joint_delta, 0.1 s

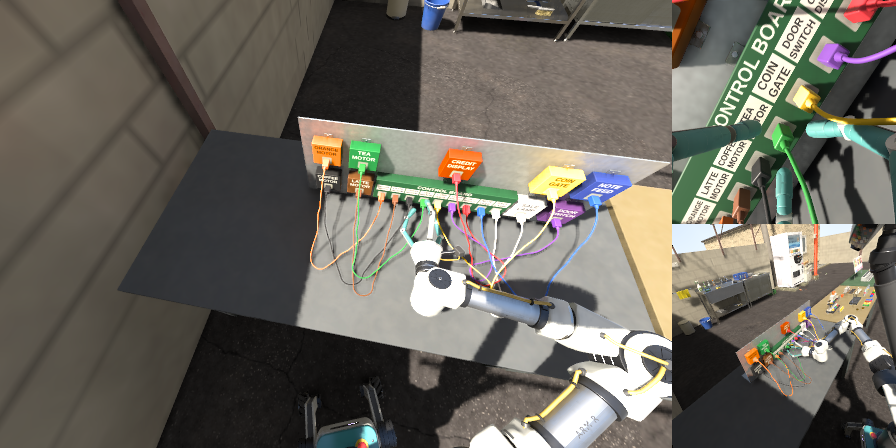R joints 146 68 -118 133 -162 81 95, 751 -361 78, 92 -35 -18, -17 6 -98, 47, tips 0 -30 200, 25 15 199, -26 15 200. Torso joints 80. Base. Camera 408 -19 744, 45 -8 -89, -18 -98 0

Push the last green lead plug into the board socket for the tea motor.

R541509525508585508453499t500500500i500500500m500500499 B500500500
